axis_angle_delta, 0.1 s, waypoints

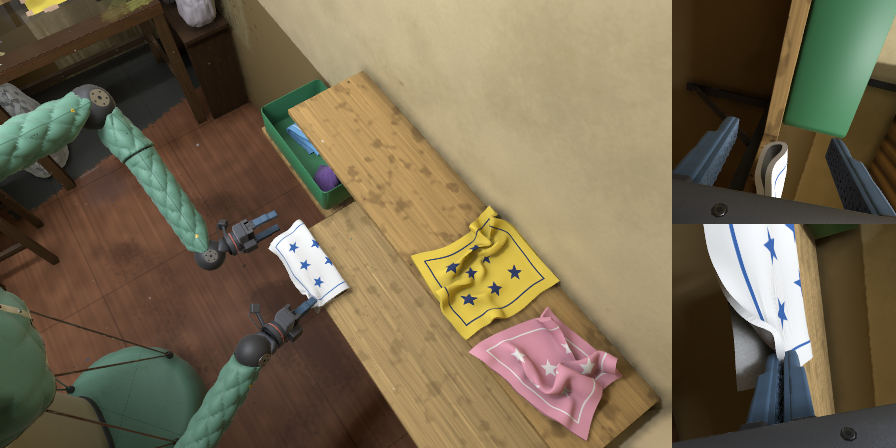R 728 -190 804, 93 22 -31, 30 8 95, 3. L 770 89 783, 100 -2 -6, 6 -1 100, 78. Base. Camera 595 -554 2079, 23 37 -90, 83 -55 -2

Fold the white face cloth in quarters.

right position: 0.0 0.0 0.0; rotation: 0.71 0.48 -0.52 0.5; gripper: 0.1
left position: 0.9 -0.4 -0.4; rotation: -0.06 -0.92 0.38 3.2; gripper: 8.8
base: 0.0 0.0 0.0
